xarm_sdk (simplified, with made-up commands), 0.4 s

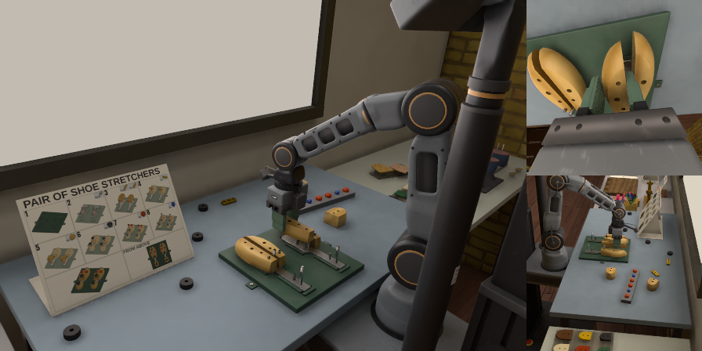R 378 105 73, 0 0 -100, 14 -99 0, 35. Base. Camera -316 730 600, 72 -57 -40, -60 -80 5
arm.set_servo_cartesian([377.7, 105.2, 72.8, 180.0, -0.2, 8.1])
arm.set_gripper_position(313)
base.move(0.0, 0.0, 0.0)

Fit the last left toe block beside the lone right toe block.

arm.set_servo_cartesian([377.4, 106.7, 65.6, 180.0, -0.2, 9.1])
arm.set_gripper_position(215)
